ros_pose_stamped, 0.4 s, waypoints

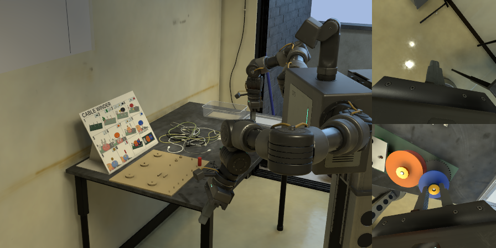R 83 -765 112, 1 0 -100, -11 -99 0, 27. L 507 291 202, 42 0 -91, 0 -100 0, 0. Base. Camera 699 1454 925, -11 -93 -34, -99 12 0
right_pose: {position: {x: 0.0831, y: -0.7650, z: 0.1125}, orientation: {x: -0.998, y: 0.056, z: -0.002, w: 0.001}}
right_gripper: {position: 0.0265}
left_pose: {position: {x: 0.5075, y: 0.2908, z: 0.2018}, orientation: {x: -0.977, y: -0.001, z: -0.215, w: 0.002}}
left_gripper: {position: 0.0000}
base: {forward: 0.0000, left: 0.0000, turn_left: 0.000}

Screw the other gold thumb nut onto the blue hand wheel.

right_pose: {position: {x: 0.0822, y: -0.7640, z: 0.1104}, orientation: {x: -0.878, y: 0.479, z: -0.003, w: 0.000}}
right_gripper: {position: 0.0002}
left_pose: {position: {x: 0.5072, y: 0.2904, z: 0.2022}, orientation: {x: -0.977, y: 0.000, z: -0.215, w: 0.002}}
